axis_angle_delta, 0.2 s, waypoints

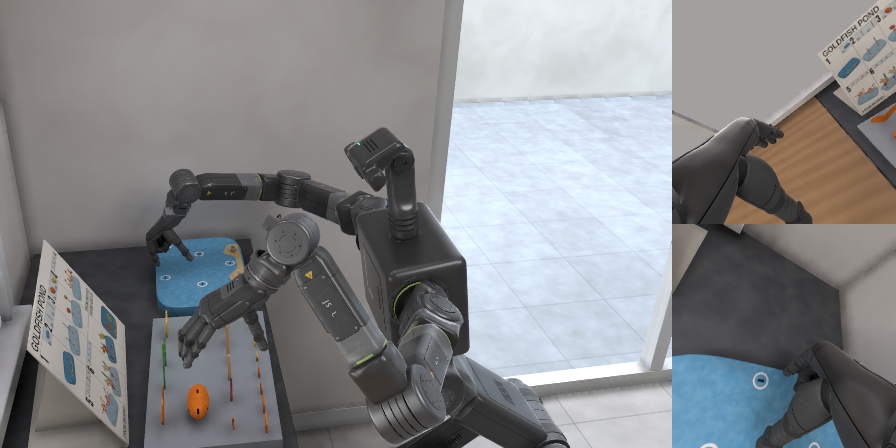R 553 -441 73, -23 8 -97, 91 -33 -24, 61, tips 15 -12 123, 13 84 128, 6 44 74, -10 40 66, -21 39 60. L 452 380 373, 0 0 -100, -100 0 0, 96, tips 15 12 123, 21 -106 124, 4 -106 125, -13 -107 122, -28 -104 102. Base. Camera 498 1347 1089, -19 -87 -46, -98 20 3

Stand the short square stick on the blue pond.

right position: 0.4 0.1 0.5; rotation: -0.26 0.80 -0.54 0.2; gripper: 7.0; thumb: 0.0 0.0 0.0; index: 0.2 1.9 -0.4; middle: 0.0 0.0 0.0; ring: 0.0 0.0 0.0; little: 0.0 -0.1 0.0
left position: 0.3 0.0 -0.1; rotation: 0.25 0.96 -0.10 0.2
base: 0.0 0.0 0.0
